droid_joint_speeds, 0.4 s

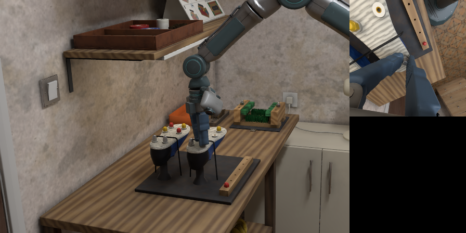R joints 6 49 83 6 51 -41, 651 -41 991, -6 9 -99, -52 85 11, 13. Torso joints 303. Camera 476 1542 1557, 16 -94 -29, -99 -15 -5

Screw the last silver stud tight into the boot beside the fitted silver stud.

[0.01, -0.08, 0.17, 0.08, -0.32, 2.15, 0.90, 0.000]
